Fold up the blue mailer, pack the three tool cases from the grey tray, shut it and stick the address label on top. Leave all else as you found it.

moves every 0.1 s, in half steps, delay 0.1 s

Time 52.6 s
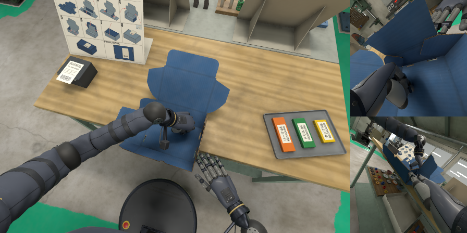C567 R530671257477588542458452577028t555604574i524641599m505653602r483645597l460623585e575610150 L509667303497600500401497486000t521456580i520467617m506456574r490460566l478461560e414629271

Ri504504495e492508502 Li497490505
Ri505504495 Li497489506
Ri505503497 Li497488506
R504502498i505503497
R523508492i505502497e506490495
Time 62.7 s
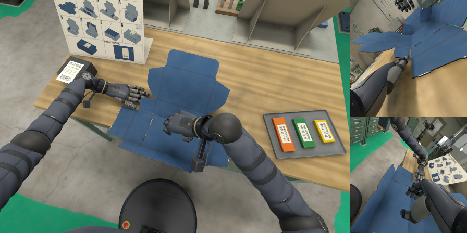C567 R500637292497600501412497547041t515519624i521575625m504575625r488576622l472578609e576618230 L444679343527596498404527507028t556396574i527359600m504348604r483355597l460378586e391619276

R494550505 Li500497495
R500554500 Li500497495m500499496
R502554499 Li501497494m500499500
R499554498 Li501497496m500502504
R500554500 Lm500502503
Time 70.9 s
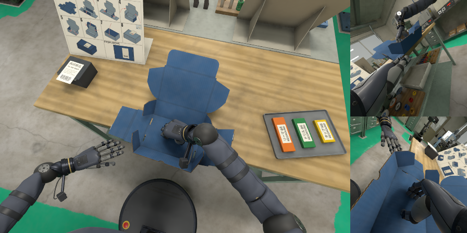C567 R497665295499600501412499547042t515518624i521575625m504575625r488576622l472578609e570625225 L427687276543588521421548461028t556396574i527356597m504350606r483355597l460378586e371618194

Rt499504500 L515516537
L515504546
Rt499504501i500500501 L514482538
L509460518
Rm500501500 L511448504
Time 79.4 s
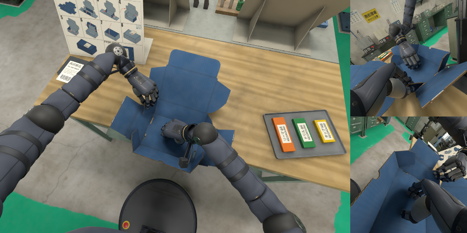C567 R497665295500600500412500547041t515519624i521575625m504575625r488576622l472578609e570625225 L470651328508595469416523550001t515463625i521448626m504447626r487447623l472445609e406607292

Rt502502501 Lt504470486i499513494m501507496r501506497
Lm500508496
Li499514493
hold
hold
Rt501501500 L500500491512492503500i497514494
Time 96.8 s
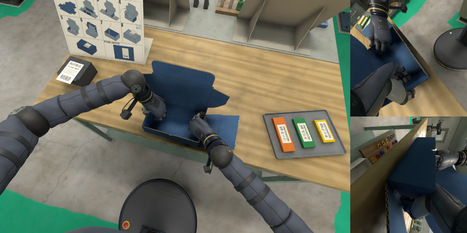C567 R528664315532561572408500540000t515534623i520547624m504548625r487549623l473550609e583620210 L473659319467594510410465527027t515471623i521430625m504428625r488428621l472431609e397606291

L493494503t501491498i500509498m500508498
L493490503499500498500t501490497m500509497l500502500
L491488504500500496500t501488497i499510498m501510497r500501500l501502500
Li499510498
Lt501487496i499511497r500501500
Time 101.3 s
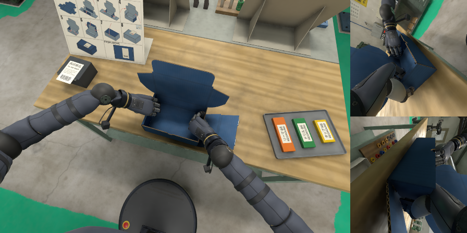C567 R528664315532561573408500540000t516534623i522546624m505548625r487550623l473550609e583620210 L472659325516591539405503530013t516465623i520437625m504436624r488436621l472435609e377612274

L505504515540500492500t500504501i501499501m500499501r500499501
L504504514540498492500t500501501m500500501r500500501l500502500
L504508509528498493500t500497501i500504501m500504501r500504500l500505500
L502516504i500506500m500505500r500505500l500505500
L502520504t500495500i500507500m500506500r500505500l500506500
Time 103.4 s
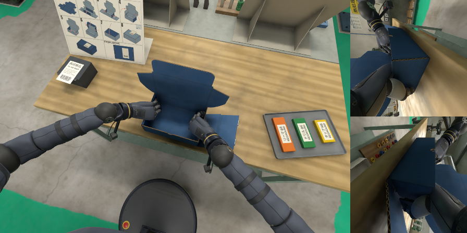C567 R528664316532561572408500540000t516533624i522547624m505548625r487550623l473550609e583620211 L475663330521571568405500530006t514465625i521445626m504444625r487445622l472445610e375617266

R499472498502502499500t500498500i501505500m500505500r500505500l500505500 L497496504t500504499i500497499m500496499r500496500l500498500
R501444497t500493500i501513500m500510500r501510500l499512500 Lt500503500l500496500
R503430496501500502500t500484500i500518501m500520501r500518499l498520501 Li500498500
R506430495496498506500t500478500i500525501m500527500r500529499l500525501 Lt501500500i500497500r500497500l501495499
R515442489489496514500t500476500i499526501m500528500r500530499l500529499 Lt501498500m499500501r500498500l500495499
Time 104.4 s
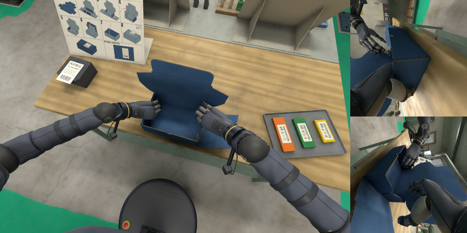C567 R534642309509580559408484536073t515502624i521590626m505589625r487591622l473591608e602592212 L474662331521570569404500529014t515468625i521439625m504440625r488438622l473436609e375616266

R530488484478496528500l500499500e521456488
R530488484477494526500l500501500e508492479
R534484477475492532500l499500500e502508472 Lr500500499
R538482473471492538500l500499501
R543484473471492541500l500500501
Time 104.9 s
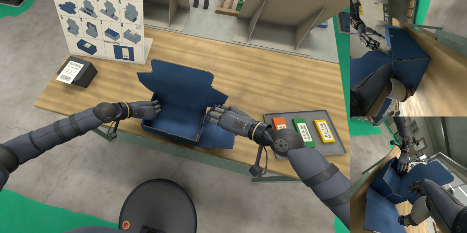C567 R543638302481590540413466536072t515503624i521590625m505590625r487591622l472592608e605588206 L474662330521570569404500529014t515468625i521439625m504439625r488438622l473437609e375617266

R549488472474492539500
R568498470484498532500 L500500500
R585508469495504527500
R595522466501508521500
R594534469505510515500
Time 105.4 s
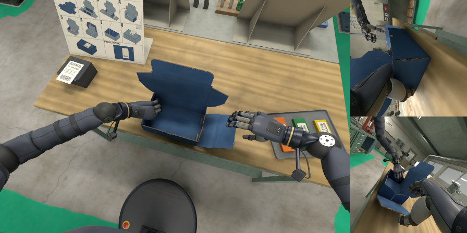C567 R557637294454585526425447540072t515503624i521590625m505590625r487591622l473591609e605589199 L474662331521570569404500529014t515468625i521439625m504439625r488438621l473437609e375617266

R571550477504508509500e484536481
R542566487503504505500e473558495
R517574494499502503500e470558507
R500568500
R495540503
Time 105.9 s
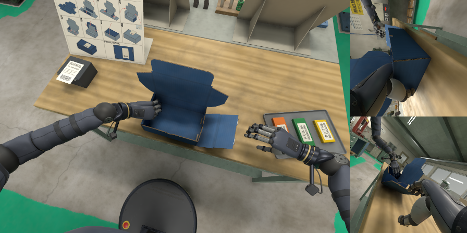C567 R574653289448579532433439542072t515503624i521590625m505590625r487591622l473591609e599602196 L474662330521570569404500529014t515468625i521439625m504439625r488438621l473437609e375617266

R496514502
hold
hold
hold
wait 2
L499498498
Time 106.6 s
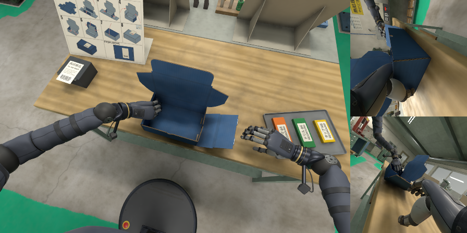C567 R573656289449580532433440543072t515503624i521590625m505590625r487591622l473591609e599603197 L474662330521570569404500529014t515468625i521439625m504439625r488438621l473437609e375617266

hold
hold
hold
R478498506504500503500e490516498
R459498513504500505500e484526499
R462502514497500495500e494510501
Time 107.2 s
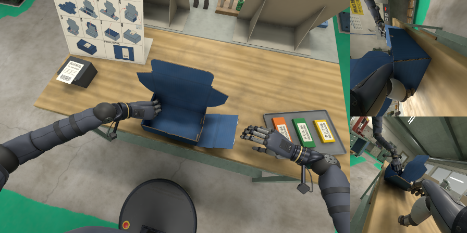C567 R570656290447578533434438542072t515503624i521590625m505590625r487591622l473591609e597606197 L474662330521570569404500529014t515468625i521439625m504439625r488438621l473437609e374617266

R472502511490500485500
R477500508495500494500
R477498507503500505500t500501500i500499500m499500500r500499500
R477494507509500514500 Lt501498499
R476488505511500519500 Lt501498499
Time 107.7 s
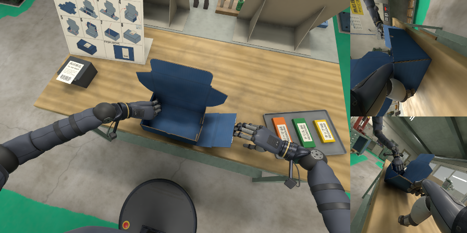C567 R563656293450581531431441543072t515503624i521590625m504590625r487591622l473591609e597606197 L474662330521570569404500529015t514469625i521439625m504439625r488438621l473437609e374617266

R474488506513500523500 Lt501498499
R473486508515500522500
R472486507515500522500e467540500
R473486508512500521500i500501500m501501500r500501500e459546502 Lt500499500
R473488508512496521500e457544512
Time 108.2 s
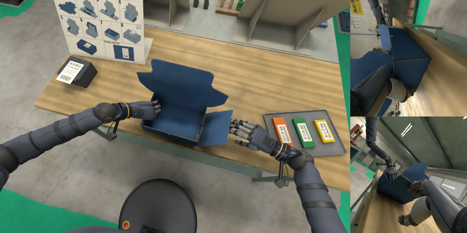C567 R555652295434563541446423534071t515504624i521589625m503589625r488590622l473591609e588617198 L474662330521570569404500529013t515467624i521439625m504439625r488438621l473437609e374617266

R473486508512492521500e458536524
R473488508506486513500e473520531 Lt500500501
R472490511502484504500e489506534 Lt500501500
R473492513500484500500
R472490511500482500500
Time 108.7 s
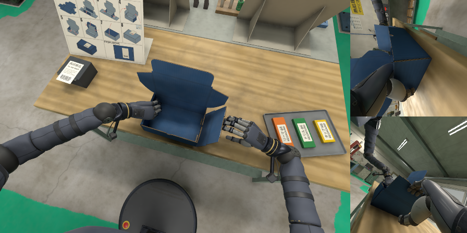C567 R547648298423552537453415523072t515504624i521590625m504590625r487591622l473591609e581622206 L474662330521570569404500529014t515467624i521439625m504439625r488438621l473437609e374617266

R469490510500482500500
R470490512500484500500
R470490512500488500500
R471492509499492498500t500499500i500501500l500502499
R469496508
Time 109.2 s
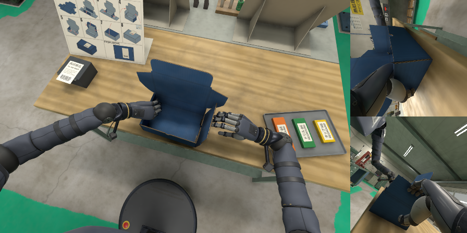C567 R539646300419552526451415516072t515504624i521590625m504590625r487591622l473591609e579622213 L474662330521570569404500529014t515468624i521439625m504439625r488438621l473437609e374617266

R467502509i500502500m500501500r500501500 Lt500499500
R467506509499500498500l499503499
R466506512t500499500i500502499l499504499
R465506510501500497500m499502500e493504508 Lt500498500
R467506509500500496500t500501500i500499500m499501500r500499500l500501500e496500506 Lt500497500
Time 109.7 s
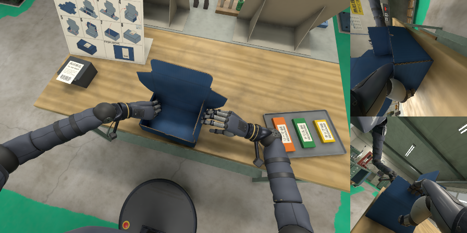C567 R530646303419553524449415516073t515503624i521592625m504590625r487592622l473591608e576624216 L474662330521570569404500529016t515469625i521439625m504439625r488438621l473437609e374616266

R473508508495500485500t500501500 Lt500496500
R477510507491500471500i500498500m500500501
R480510505490500465500 Lt500495499
R480510505490500465500t500502500i500499500r500498500l499499500
R486512504491502467500t501507501i500497501m500498500 Lt501494498
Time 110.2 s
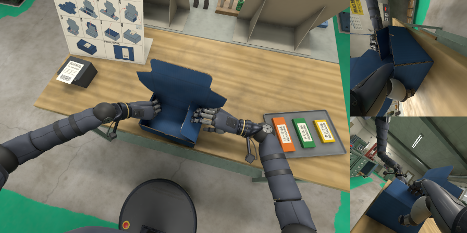C567 R523649305430569521434427520072t515503624i521590625m504590625r487591622l473591609e579621217 L474662330521570569404500529016t515470625i521439625m504439625r488438621l473437609e374616266

R491512504491502471500t501511501i500495501m500497500r500497500l500499500
R493512503492500473500t501514500i500493501m500495500
R493510503492500473500t500511499i500494500r500497500l499501499
R492508502492500475500t500504500i500497500r500495500l499499499
R492508502493500477500t499500500i500499500m500499500l499499499e514478520
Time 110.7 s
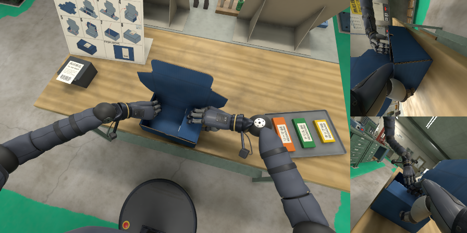C567 R521653306453587514417451526057t516514625i521585626m504587625r488587622l474585610e584616220 L474662330521570569404500529013t515467624i521439625m504439625r488438621l473437609e374616266

R492508502494500478500t500499500l499501499
R492508502493500477500t500505499i500496499m500496499r500494500l499498498
R494508501492498473500
R496508500491500471500t500507500m500496500l499498498
R496508502490500469500i500497500m500497500r500497500l499499499
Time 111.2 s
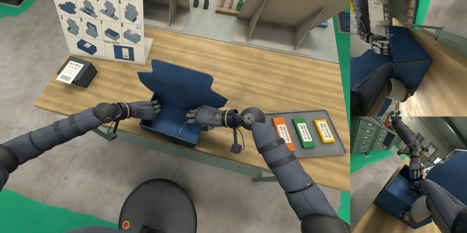C567 R520655306477597507407476529052t515515624i521581625m504583625r488579622l473580610e586609228 L474662330521570569404500529013t515467624i521439625m504439625r488438621l473437609e374617266

R496508502491500467500t501506499i500496500m500497500r500497500l500498500
R498506501494500478500t501506499i500496500m500497500r500497500l500497500
Rt501506499m500497500r500497500l500497500
Rm500497500 Lt500498500
Ri500497500r500498500
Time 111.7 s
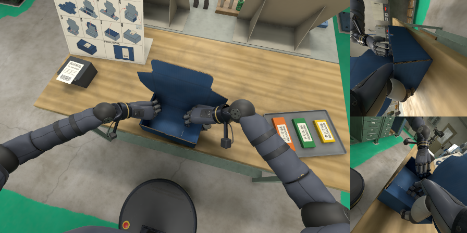C567 R521657306495600501405495530046t516518624i521578625m504579625r488575622l472576609e586606233 L474662330521570569404500529013t515467624i521439625m504439625r488438621l473437609e374617266

R500500500499500498500t500506499l500499500
R500502500497500493500
R500504500496500486500t500507499m500497500r500499500l500499500
R500504500497500484500i500497500l500499500
R500504500496500482500t500507500i500496500m500497500r500499500
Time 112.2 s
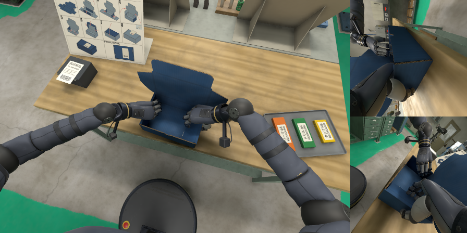C567 R521657306502600499405502530043t516519624i521577625m504578625r488573622l472575609e585605235 L474662330521570569404500529013t515467625i521439625m504439625r488438621l473437609e374617266

R502504499493500481500t501508499i500496500m500497500r500499500l500499500
R502504499492500479500t501509499i500495500m500496500r500498500l500498500
R502508499494500478500t501510498i499494499m500495499r500497500l500497500
R502508499494500478500t501511498i499493499m500495499 Lt501499499
R500508500494500478500t501511498i500493499m500495499r500497500l500497500
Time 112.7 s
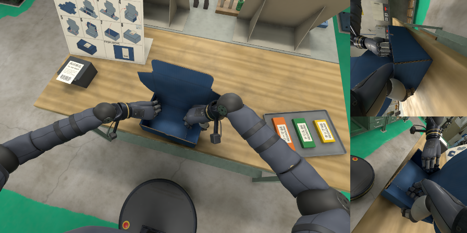C567 R522658305519598494406520529035t516524624i521573625m504574625r488571622l472573609e582603240 L474662330521570569404500529013t515467625i521439625m504439625r488438621l473437609e374617266

R500510500494500478500t501511498i500493499
R500506500496500486500t501512497i500493499m500496499r500498500l500498500
Rt501514497i500494499m500497500r500498500l500498500 Lt500499500
R502500499t501514497i500493499m500497500r500498500l500498500
R502500499502500504500t501515497m500496500l500498500
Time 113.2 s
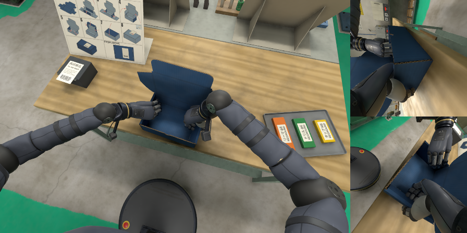C567 R523659305533594490410534528025t516529623i521569625m504569624r488567622l472569609e579602245 L474662330521570569404500529014t515467624i521439625m504439625r488438621l473437609e374617266

R504500500504500514500t501516496i499490498m500494499r500498500l500498500
R508498498506500522500t501517495i499489498m501493499r500497500l500498500
R510498498507500523500t501519494i499488497m501492498l500497500
R510500498508500525500t501519494i500488497r500497500
R510500498508500527500t501520493i500487496m500492497r500495498l500498500
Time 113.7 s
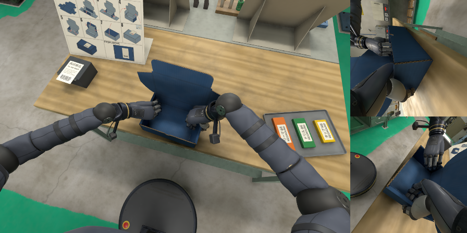C567 R524659305520598494407521529020t516532623i521567625m504567625r488565622l472566609e583603240 L474662330521570569404500529014t515467624i521439625m504439625r488438621l473437609e374617266

R509500496508500527500t501520493i500487496m500492497r500495498l500498500
R509500496508500525500t501520493i500486496r500494498e517506465
R510500498507500523500t502521492i499486496m500492497r501496499e513504472
R506500499505500515500t502522492i499485496r501496499l500499500 Lt499500500
Lt500501500
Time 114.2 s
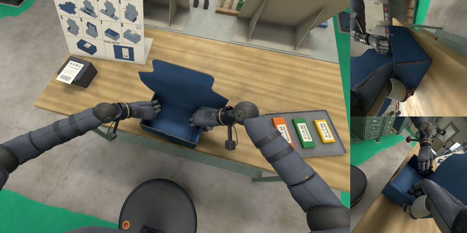C567 R525658304496600501404496529016t516535623i521565625m504565624r487563622l473564609e588606230 L474662330521570569404500529013t515467624i521439625m504439625r488438621l473437609e374616266

hold
hold
R504502503502500508500
R507500506504500514500
R510500506505500515500t501520492i500484494m501491497r500495498
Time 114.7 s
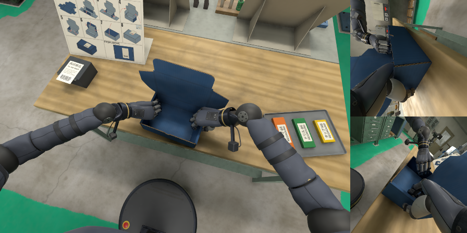C567 R525658305491600502405491529015t516535623i521566625m504565624r488563622l473563609e588606229 L474662330521570569404500529014t515467624i521439625m504439625r488438621l473437609e374616266

R508500507505500515500
R509500509505500515500
R506500508504500514500 L500500500
R505500506504500514500
R505500506504500514500
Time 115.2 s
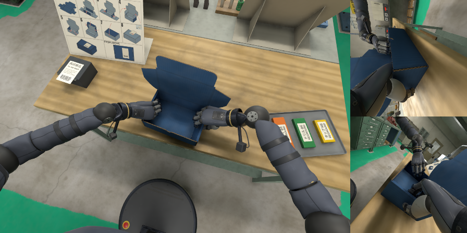C567 R527658307477597507407476528014t517536623i521565625m505564625r488562621l473563609e587609226 L474662330521570569404500529014t515467624i521439625m504438625r488438621l473437609e374616266

R504500505
Rt499519493i499485495m500491496
hold
hold
R493498499494500483500t500509497i500492498m500495498r500498499 Lt500496500i500504500m500505500r500504500l500505500
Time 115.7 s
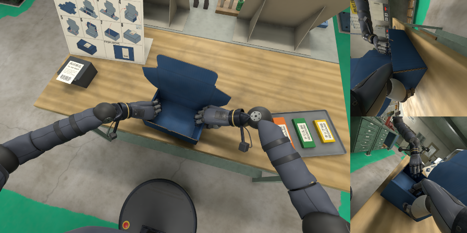C567 R527658308472596508408471527014t516536623i521565625m504564625r487563621l473563609e586610226 L474662330521570569404500529014t515467624i521439625m504438625r488438621l473437609e375617266

R488498499490500465500t501500500i501500500m501500500r501500500
R484498499487500459500t500499500i500502500m500502500r500502500l500502500 Lt500496500i500504500m500506500r500504500l500505500
R486500498487500459500t500501499i500501500m500501500r500501500l500501500 Lt500501500i500505500m500500499r500499500l500505500
R488502497492498469500t500500499i500501500m500502500r500502500l500502500 Lt500494498i500502499m500502498r500501500
R490504498495500480500t500499499i500502500m500503500r500503500l500503500 Lt502482494i500507497m501505498r500502499l500501500
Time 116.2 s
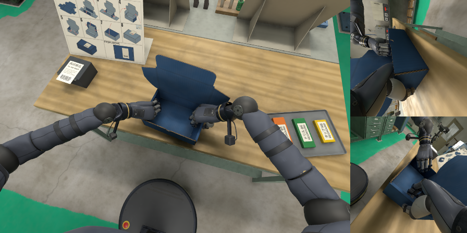C567 R525658307506600498404506528019t517533623i521567625m505566625r488564621l473564609e585604236 L474662330521570569404500529008t515466624i521444626m504442625r487440621l472443610e375617266

R490506498496500486500t499492500i500506500m500507500r500508500l500510500 L498500492t503472488i499511495m501508497r500503499l501502499
R490506498496500486500t499491501i500506500m500507501r500506500l500508500 L498500486t503471487i499512495m501508497r500503499l501503499
R492506497496500486500t499488501i500507500m500506501r500507500l500508500 L496500482i499512495m500508496l501503499
R495504498497500488500t499490501i500505500 L496498482
R496504500497500488500t500495501i500504500m499501500 L495498485500498500500i500513495m500509496r501503499
